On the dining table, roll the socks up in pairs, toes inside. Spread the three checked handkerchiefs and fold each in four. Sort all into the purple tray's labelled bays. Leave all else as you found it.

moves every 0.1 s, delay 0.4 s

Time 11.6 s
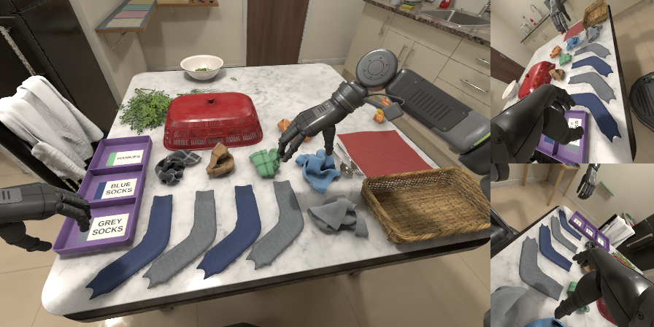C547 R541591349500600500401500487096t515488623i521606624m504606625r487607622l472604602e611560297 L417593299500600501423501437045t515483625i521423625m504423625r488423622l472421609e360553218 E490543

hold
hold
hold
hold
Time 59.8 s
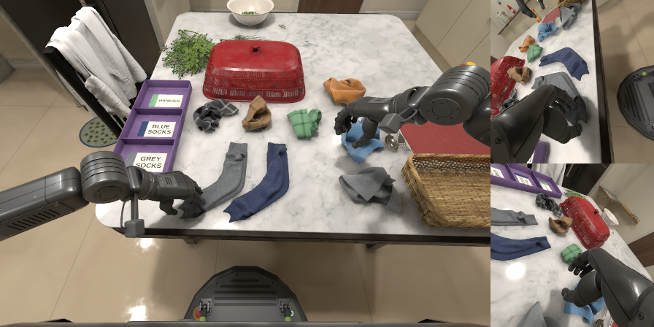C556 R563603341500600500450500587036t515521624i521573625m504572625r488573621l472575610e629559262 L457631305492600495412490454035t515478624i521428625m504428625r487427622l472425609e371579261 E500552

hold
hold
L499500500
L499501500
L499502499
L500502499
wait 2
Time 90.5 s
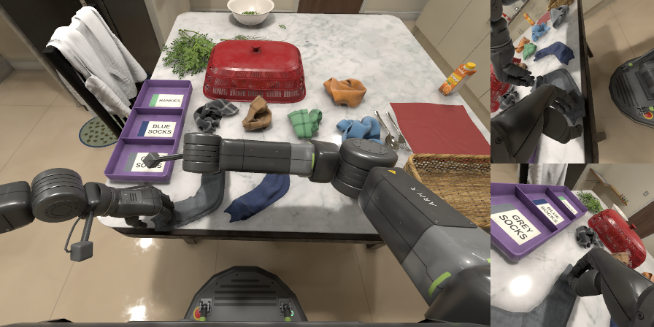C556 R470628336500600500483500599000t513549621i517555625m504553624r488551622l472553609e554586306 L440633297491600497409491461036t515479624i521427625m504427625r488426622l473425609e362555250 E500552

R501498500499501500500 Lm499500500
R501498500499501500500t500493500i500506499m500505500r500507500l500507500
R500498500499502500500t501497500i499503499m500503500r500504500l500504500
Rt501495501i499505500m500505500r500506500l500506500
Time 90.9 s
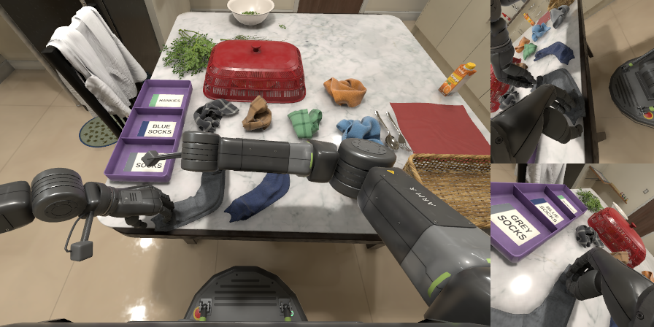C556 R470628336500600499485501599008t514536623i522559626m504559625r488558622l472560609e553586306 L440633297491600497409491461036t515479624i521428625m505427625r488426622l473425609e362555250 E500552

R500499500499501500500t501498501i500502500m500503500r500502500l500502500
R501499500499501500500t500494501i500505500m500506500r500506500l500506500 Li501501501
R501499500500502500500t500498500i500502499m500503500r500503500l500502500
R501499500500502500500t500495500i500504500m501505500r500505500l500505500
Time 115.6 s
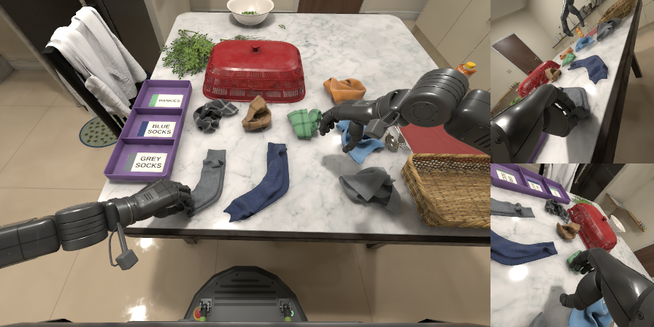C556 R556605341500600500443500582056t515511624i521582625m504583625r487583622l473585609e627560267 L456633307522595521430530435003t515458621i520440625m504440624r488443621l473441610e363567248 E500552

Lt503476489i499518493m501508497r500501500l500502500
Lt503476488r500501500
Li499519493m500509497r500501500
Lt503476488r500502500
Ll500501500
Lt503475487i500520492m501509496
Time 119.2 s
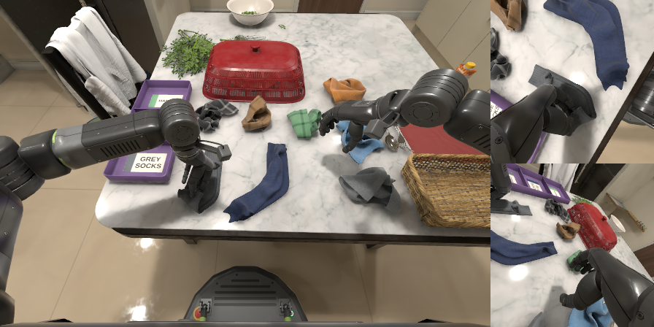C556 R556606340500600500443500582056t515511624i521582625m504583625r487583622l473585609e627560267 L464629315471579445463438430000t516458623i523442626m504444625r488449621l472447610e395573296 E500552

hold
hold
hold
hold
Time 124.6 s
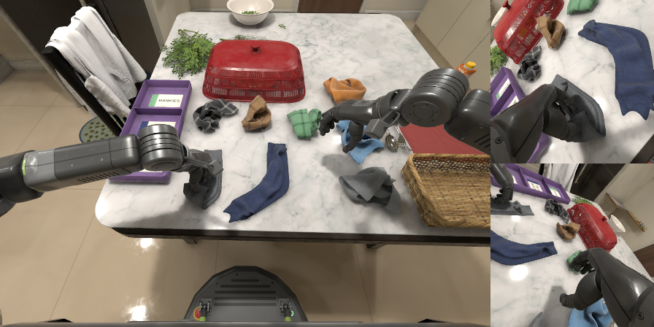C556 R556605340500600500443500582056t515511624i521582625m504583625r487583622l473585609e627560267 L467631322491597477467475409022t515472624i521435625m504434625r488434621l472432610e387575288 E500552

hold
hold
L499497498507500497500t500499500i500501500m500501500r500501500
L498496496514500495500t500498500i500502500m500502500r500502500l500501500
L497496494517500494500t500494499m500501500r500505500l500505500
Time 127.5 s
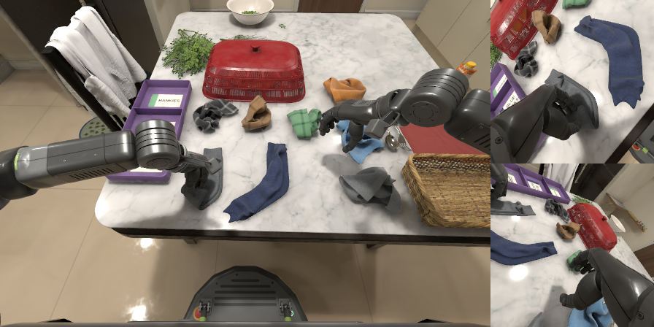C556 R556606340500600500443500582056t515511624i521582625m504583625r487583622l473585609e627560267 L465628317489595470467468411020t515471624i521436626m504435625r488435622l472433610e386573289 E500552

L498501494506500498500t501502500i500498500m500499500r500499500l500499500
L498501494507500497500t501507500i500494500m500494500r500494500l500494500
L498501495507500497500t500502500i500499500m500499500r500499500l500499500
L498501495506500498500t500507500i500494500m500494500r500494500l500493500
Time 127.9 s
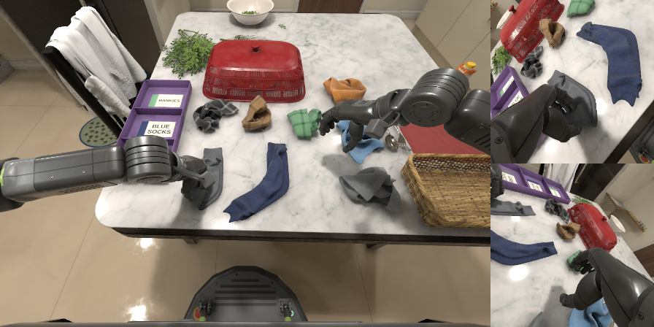C556 R556605340500600500443500582056t515511624i521582625m504583625r487583622l473585609e627560267 L464629315493598480466478408031t514476624i521430626m504430625r488429622l472427609e382574284 E500552

L498501496507500498500t500502500i500498500m500498500r500498500l500498500
L498502497509500497500t500504500i500495500m500495500r500495500l500496500
L498503497512500495500t500501500i500499500m500498500r500498500l500499500
L499505496513500495500t500503500i500497500m500497500r500497500l500497500
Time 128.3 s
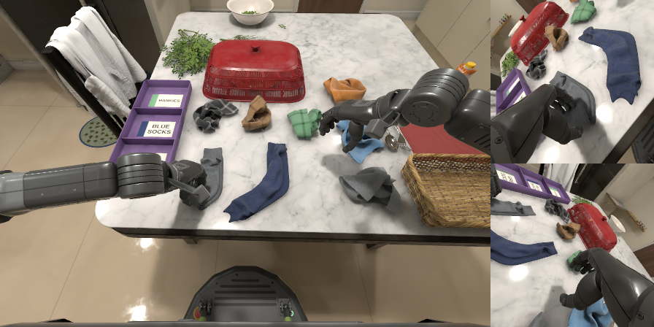C556 R556605340500600500443500582056t515511624i521582625m504583625r487583622l473585609e627560267 L464629314496599488466487407040t515481624i521426626m504426625r488425622l472423609e380575280 E500552

L499506496514500495500
L499505497514500495500
L499503497513500495500t500498500i500502500m500502500r500502500l501502500
L499501498508500497500t500494500i500503500m500502500r500506500l501507500
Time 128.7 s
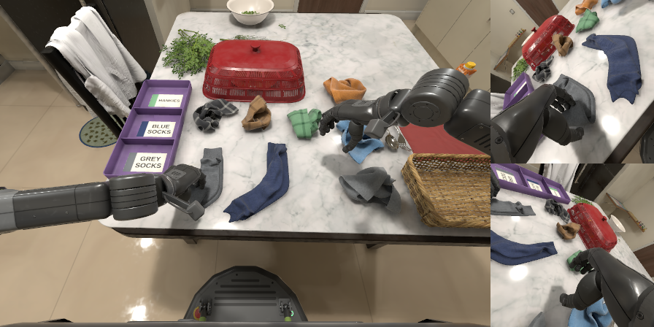C556 R556605340500600500443500582056t515511624i521582625m504583625r487583622l473585609e627560267 L463631313501600502465502406048t515484624i521422626m504421625r488421622l472419609e377577275 E500552

L500501500504500499500t500497500m500502500r500502500l500502500e499499498
L501500503t500496500i500503500r500505500l500505500e501499503
L501499504501500499500t501489498i500507499m500504499r500505500l500504500e501500502
L501499504t500496500i500505500m500505500r500504500
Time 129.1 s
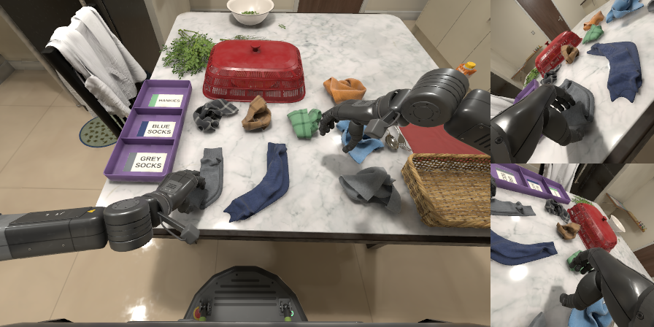C556 R556605340500600500443500582056t515511624i521582625m504583625r487583622l473585609e627560267 L464633313508598520466522408049t515485624i521421626m504421625r488421622l472419609e374580267 E500552

L501499504t500497500i500505500m500505500r500504500l500504500
L501499504501500500500i500503500m500504500
L501499503t500497500i500505500m500505500r500505500l500504500
L501499504499500500500m500505500
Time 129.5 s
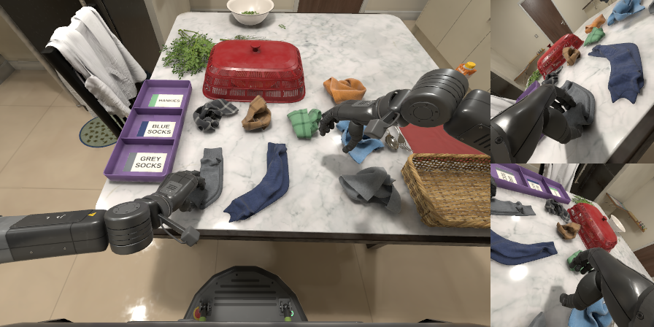C556 R556605340500600500443500582056t515511624i521582625m504583625r487583622l473585609e627560267 L464633314509597523466524409035t516476624i521427625m504424625r488427622l473425609e374580266 E500552

L501499504497500501500t500496500i500505500m500505500r500505500l500505500
L502498504496500502500t499496500m500505500
L502498504496500502500t499496500i500505500m500505500r500505500l500505500
L502498504496500501500t500496500m500505500r500503500
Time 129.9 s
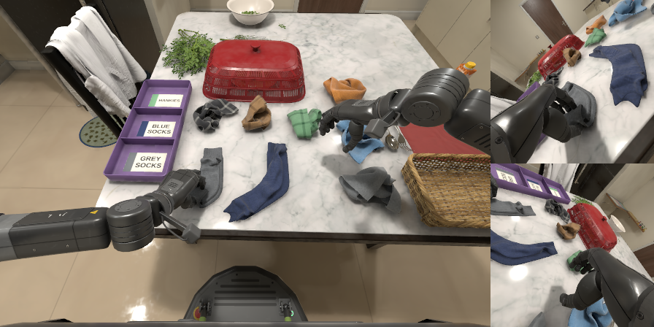C556 R556605340500600500443500582056t515511624i521582625m504583625r487583622l473585609e627560267 L465633316509597523466525409028t516475624i521433625m504431625r488432622l473430609e374581268 E500552

L501498504496500501500t500496500i500505500m500505500r500505500l500504500
L500498503496500502500t500495500m500504500r500503500l500503500
L500498502496500502500t500498500i500502500m500501500r500503500l500503500
Lt501486496i499508498m500504499r500506500l500506500
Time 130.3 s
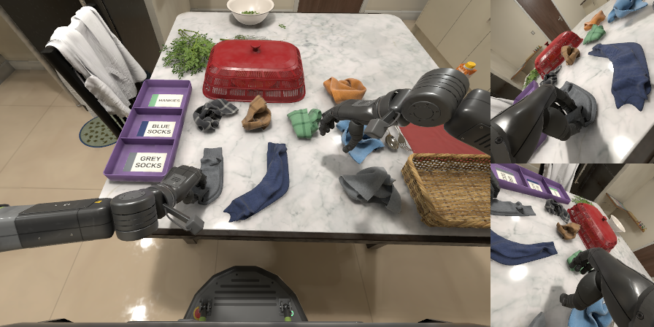C556 R556605340500600500443500582056t515511624i521582625m504583625r487583622l473585609e627560267 L465632317507598518466519408020t515471624i521437626m504436625r488437622l472435609e376580270 E500552

Lt502477491i499513495m500507497r500506500l500506500
Lt502480493i499511496
Lt502483493i500511496r500503500l500502500
Lt502480492i500512495m500505498l500501500
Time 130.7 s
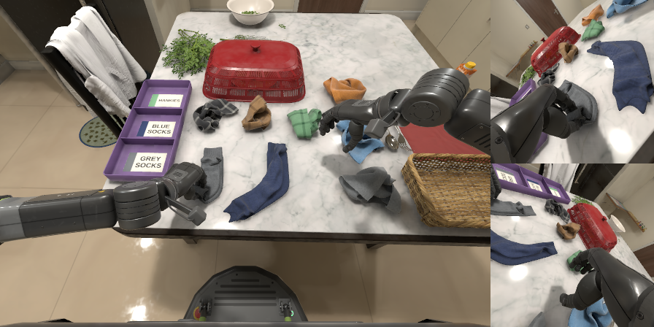C556 R556605340500600500443500582056t515511624i521582625m504583625r487583622l473585609e627560267 L465632318505599512466513407013t515468625i521441626m504440625r488441622l472439609e377579273 E500552

Lt503476489i499515494m501506497l500501500
Lt503474488i498516493m501507497
Lt503473487i498517493m501508497r500501499l500501500
hold
Li500518493r500501500l500501500
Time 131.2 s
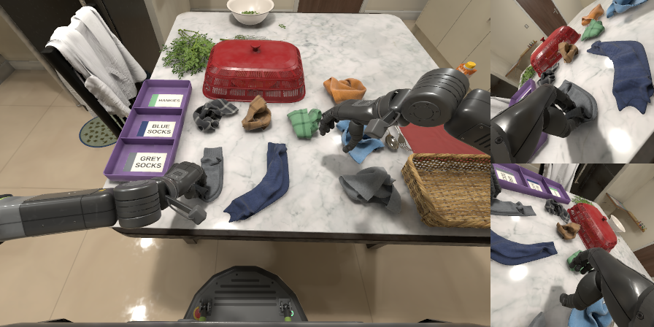C556 R556605340500600500443500582056t515511624i521582625m504583625r487583622l473585609e627560267 L466632318505599512466513407004t516462623i522443625m504443624r487447622l472445609e377579273 E500552

Lt504473487m500508497r500501500
hold
Lt504472487i500519492l501501500
Lm500509496r500502500
L501498502495499501500l500501500
L502496504488498504500i499520492l500501500
L503495506484497506500t503471486
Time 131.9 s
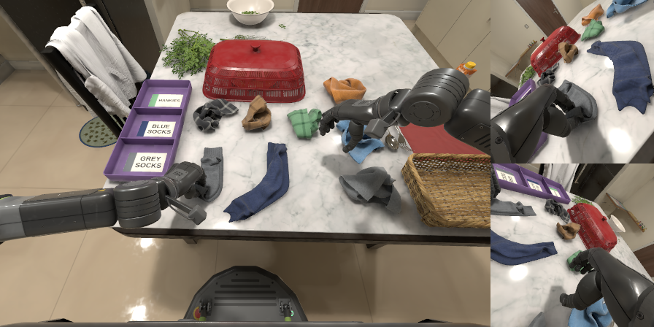C556 R556605340500600500443500582056t515511624i521582625m504583625r487583622l473585609e627560267 L466632318505599512466513407003t515461623i520442625m504444625r487448622l472446609e377579273 E500552

L503494506483497506500
L503494506482497505500l500501500e516489525
L502495506482496506500
L502496506483496506500
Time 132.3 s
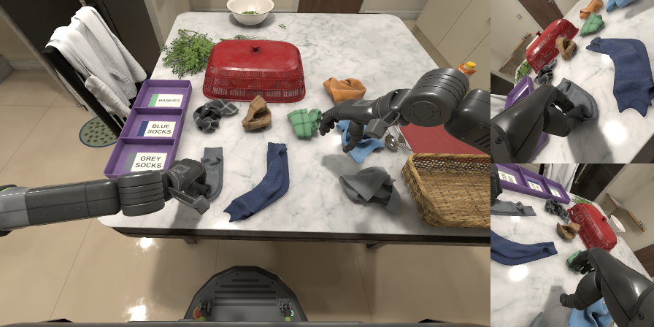C556 R556605340500600500443500582056t515511624i521582625m504583625r487583622l473585609e627560267 L466631319501600502467502406002t515461623i517442626m503445625r487450622l472448609e379578277 E500552

L502496506483496504500
L502496506482495504500
L502497505482495504500r500501500
L502497505482495504500
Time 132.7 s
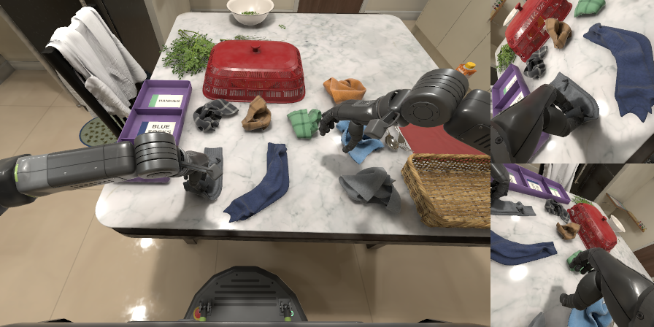C556 R556606340500600500443500582056t515511624i521582625m504583625r487583622l473585609e627560267 L467629321493596474474473407002t514461623i516443625m503445625r487450622l472449609e387575289 E500552

L501498506483496504500
L501498506482495504500
L501499506482495503500
L501500506487495502500
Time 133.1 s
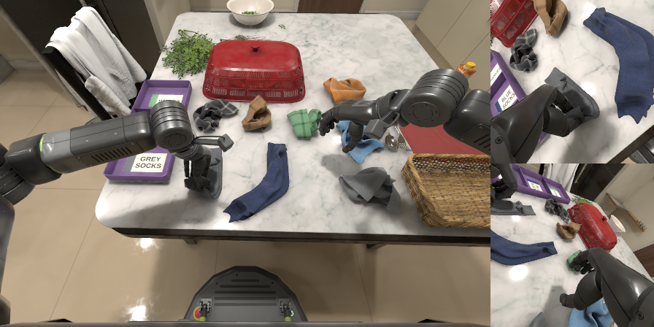C556 R556606340500600500443500582056t515511624i521582625m504583625r487583622l473585609e627560267 L468628322490587452481451415002t515461623i516443625m503445625r487450622l472449609e393574294 E500552

L501500506493494501500
L500500507497494501500
L500501508498494500500
L500501508498493500500
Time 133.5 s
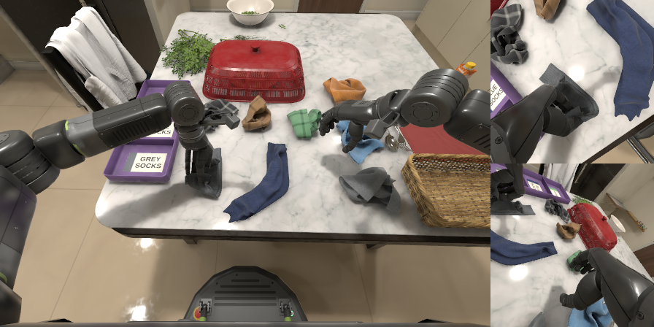C556 R556606340500600500443500582056t515511624i521582625m504583625r487583622l473585609e627560267 L468627324491572431489431429002t515461623i516443626m503445624r487451622l472449609e400574300 E500552

L500501508498493500500
L500501508501494500500
L500500507504495500500e498496501
L499499505507495501500
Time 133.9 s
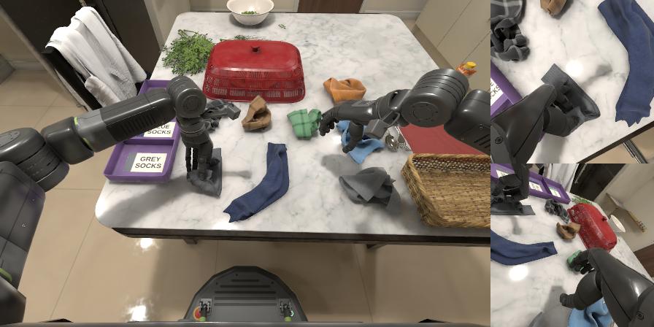C556 R556606340500600500443500582056t515511624i521582625m504583625r487583622l473585609e627560267 L469628327496568427496427432002t515461623i516443626m503445624r487451622l472449609e404574302 E500552

L499499505508495501500
L499499503506496500500
hold
hold
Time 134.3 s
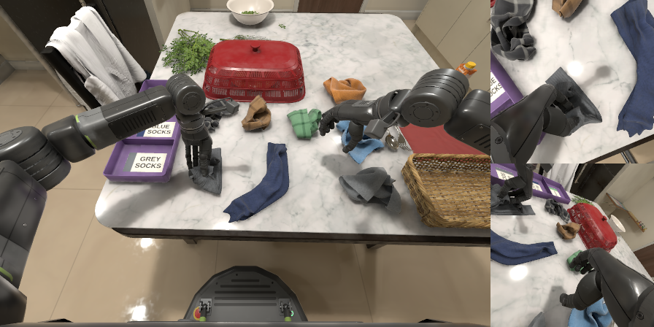C556 R556605340500600500443500582056t515511624i521582625m504583625r487583622l473585609e627560267 L470628331502570428501428430002t515461623i516443626m503445625r487451622l472449609e404574302 E500552

hold
hold
hold
hold
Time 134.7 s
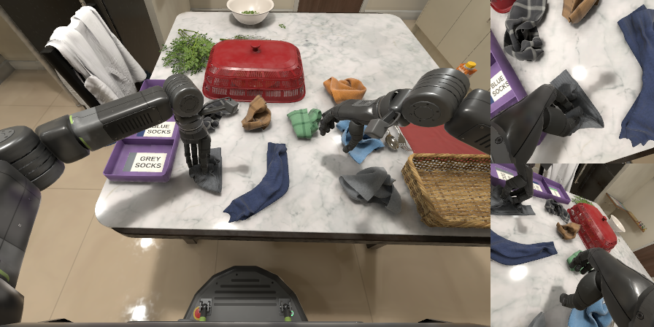C556 R556605340500600500443500582056t515511624i521582625m504583625r487583622l473585609e627560267 L470628332505574433505433426002t515461623i516443626m503445625r487451622l472449609e402573301 E500552

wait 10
L499500502503500500500t504473488i503519493m501507497r500499500l500499500
L499501504506500501500t502485495i504512496m501503499r500496500l500496500
L499501504508499501500t501498500i504504499m501499500r500493500l500495500
L499500503509499501500t500503501i503499500m501497501r500493500l500492500
L498500503509499501500t499504500i502497499m500496500r500493500l499493500
L498500503509499500500t499503500i501498499r500496500l500495500
L499500502510500500500t499503500i501498499m500497499r500497500l500497500
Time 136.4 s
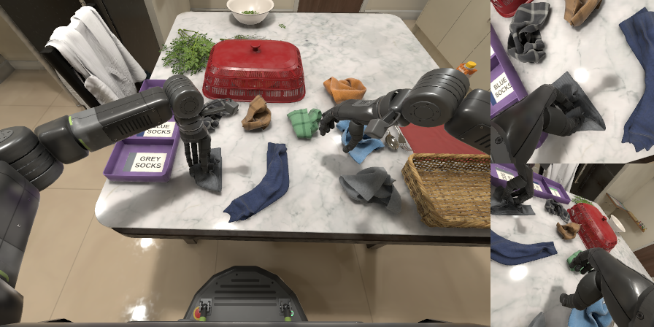C556 R556605340500600500443500582056t515511624i521582625m504583625r487583622l473585609e627560267 L469629333504578437505437422003t515462624i519443626m504444625r487448622l472446609e402573301 E500552

L500499501513500501500t500503500i500498500m500498500r500498500l501497500
L500499501514500501500t500501500m500499500
L499500501514500501500r500498500
L499500500514500501500r500499500
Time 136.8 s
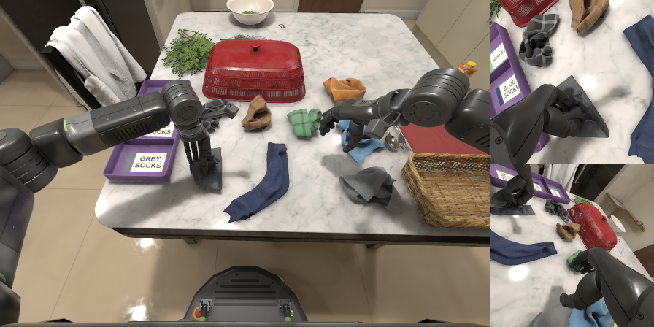C556 R556605340500600500443500582056t515511624i521582625m504583625r487583622l473585609e627560267 L469629336504585448507448415011t515466624i521440625m504440625r487440622l472439609e400573300 E500552

L499499499514500502500t500501500i500499500m500499500r500498500l500499500
L499499499515500501500
L499499499516500501500t500502500i500498500m500498500r500498500l500498500
L500498498516500501500e495502495
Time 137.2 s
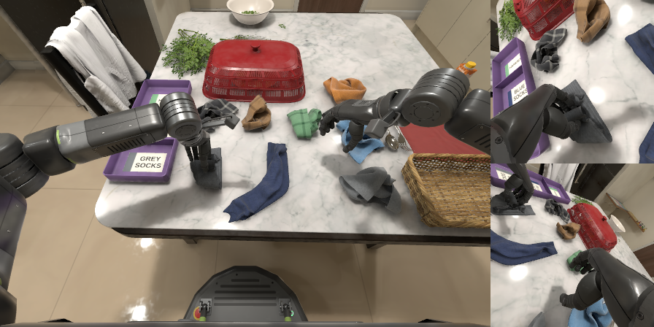C556 R556605340500600500443500582056t515511624i521582625m504583625r487583622l473585609e627560267 L469630337503594466507466406014t515468624i521439625m504439625r487438622l473436609e397573298 E500552

L500497497516500502500t500502500i500498500m500498500r500498500l500498500
L499498497516500502500
L499498497516500501500t500502500i500498500m500498500l500498500
L500497497516500501500r500499500
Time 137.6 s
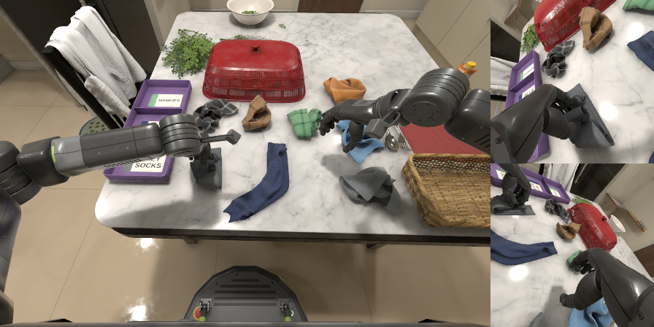C556 R556605340500600500443500582056t515511624i521582625m504583625r487583622l473585609e627560267 L469630338501599490508490401018t515470624i521437625m504437625r487436622l473434609e394575295 E500552

L500497497515500501500
L500498498510500501500
hold
hold
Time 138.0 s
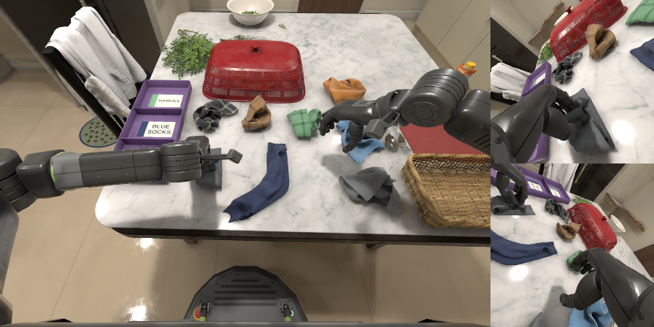C556 R556606340500600500443500582056t515511624i521582625m504583625r487583622l473585609e627560267 L469629338499600510508510401022t515472624i521435625m504435625r487434622l473432609e393577293 E500552

hold
hold
hold
hold
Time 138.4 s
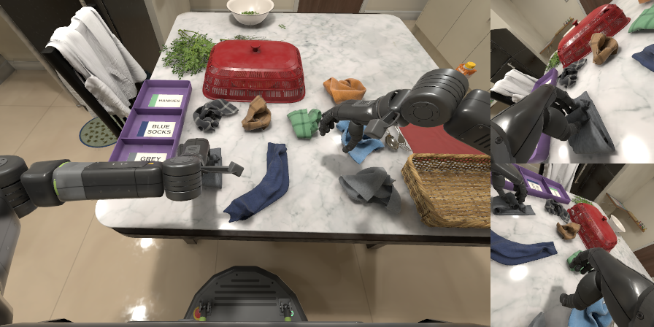C556 R556606340500600500443500582056t515511624i521582625m504583625r487583622l473585609e627560267 L469629338498598521508521403023t515472624i521434625m504434625r487434622l473432609e393580292 E500552

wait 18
L500500499499500499500i500499500m500499500r500499500l500499500
L500502499497500499500t500501500l500498500
L499503499496500499500m500499500
L499502500495500500500t500502500i500498500m500498500r500499500e500496503
L499501500496500500500l500499500e501495503
L500501499496500499500t501499500i500502500m500502500r500501500l500502500
L500500498498500499500t501494499m500502500r500506500l500506500
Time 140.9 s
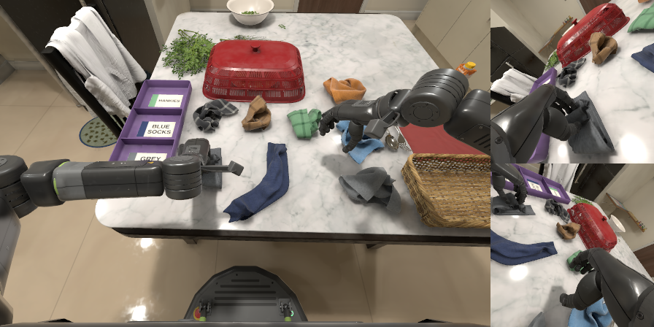C556 R556606340500600500443500582056t515511624i521582625m504583625r487583622l473585609e627560267 L469630338499598518508518402024t514473624i521433625m504433625r487433622l473431609e393579292 E500552

L499500498501500500500t501487497i499506499m500504499
L499500497t502478493i499510497m500506498l500504500
L500500497502500500500t503474489i499514495m500508497r500502500l500502500
L500499497503500500500t503479491i500512496m500507498r500502500l500502500
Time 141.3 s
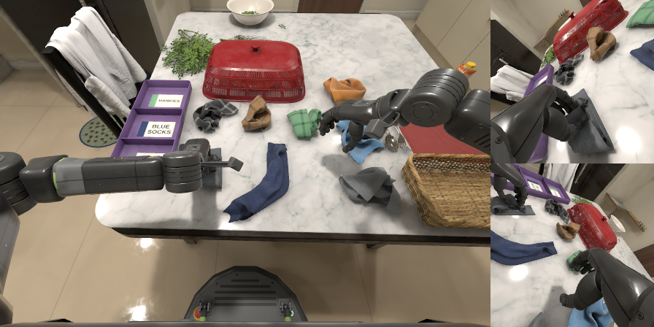C556 R556606340500600500443500582056t515511624i521582625m504583625r487583622l473585609e627560267 L469631338499599512508512401024t515473624i521433625m504433625r487433622l473431609e393578293 E500552

L500499497503500500500i500512496l500502500
L500499498503500500500t502481491m501505498r500502500l500502500
L499499498t502481491i499514496m501506498r500503500l500503500
Lt502481491m501507498
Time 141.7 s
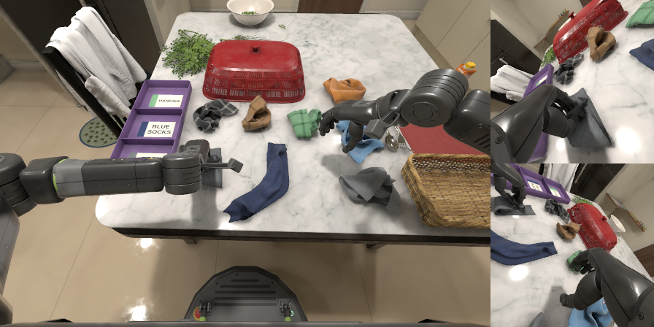C556 R556606340500600500443500582056t515511624i521582625m504583625r487583622l473585609e627560267 L469631337499599514508514401004t516458620i521439624m504438624r487438622l472436609e393579293 E500552

Lt502480491i499515495m500507498
Lt502479490i499516494m500507497r500502500l500502500
Lm500507497
Lr500502500l500502500
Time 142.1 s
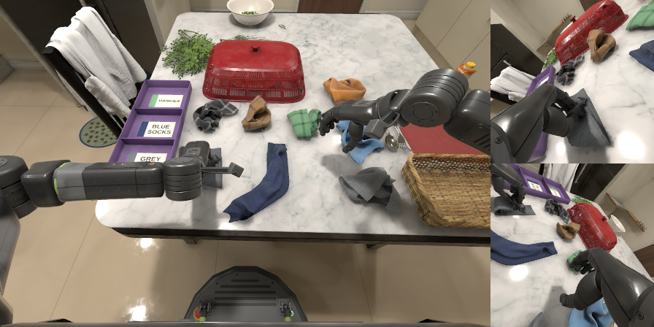C556 R556606340500600500443500582056t515511624i521582625m504583625r487583622l473585609e627560267 L469631337499598518508518402002t516457621i521439624m504440624r487441622l472439609e393580292 E500552

Lm500508498
L500499499501500500500
hold
L500500499r500501500l500501500
Lt502481491i499515495
Lt502482492
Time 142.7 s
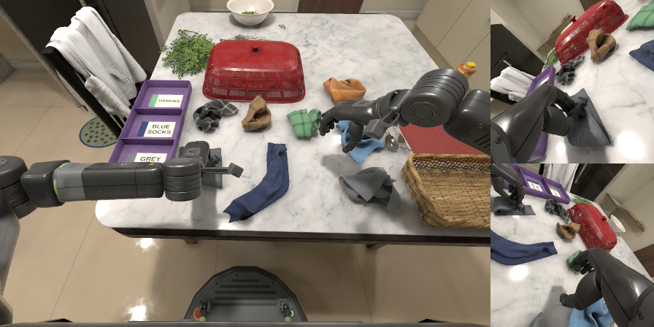C556 R556606340500600500443500582056t515511624i521582625m504583625r487583622l473585609e627560267 L469631337499598519508519402001t516457621i521439625m504441625r487444622l472443609e393580292 E500552

hold
L499499499498500500500t501483492i499514495r500501499
L499498500493500500500t501484494i500513496m501506498
L500496500488500500500t501485494
L501495500485501499500t501486494i500512496m501505498l500501500
L501496499484501499500t500487495r500501500
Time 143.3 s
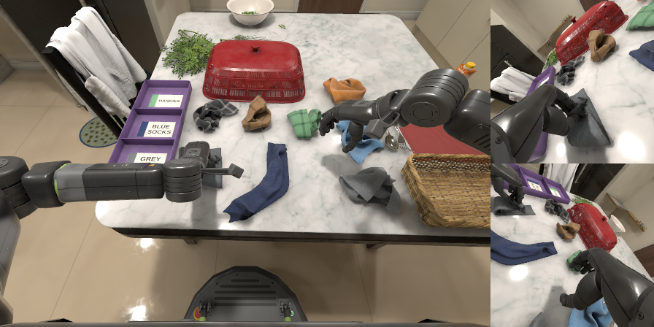C556 R556606340500600500443500582056t515511624i521582625m504583625r487583622l473585609e627560267 L469631337499598519508519402001t516457622i521440625m503442625r487445622l472444609e393580292 E500552

L500496499484501499500t500489496i499510497l500501500e501488507
L500496499485501499500t500490496i499509497
L500496499485501498500t500490496m500504498
L501497498484501498500t500491497i499508498
